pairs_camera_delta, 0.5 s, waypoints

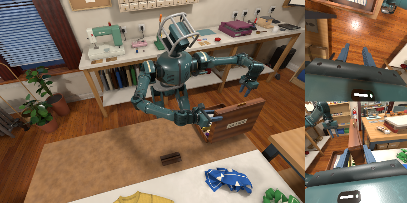R 337 72 751, 96 -5 27, 25 56 -79, 42. L 652 -61 1024, 7 72 69, -25 -66 71, 40. Base. Camera 864, -6 -72 -69

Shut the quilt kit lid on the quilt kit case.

R: position x=-19 y=-33 z=+55 rotation rx=-16.5 ry=+2.2 rz=-4.7 grip=-1 | L: position x=+0 y=+0 z=+0 rotation rx=+0.1 ry=+0.0 rz=+0.0 | base forward=+0 left=+0 turn_left=+0.0
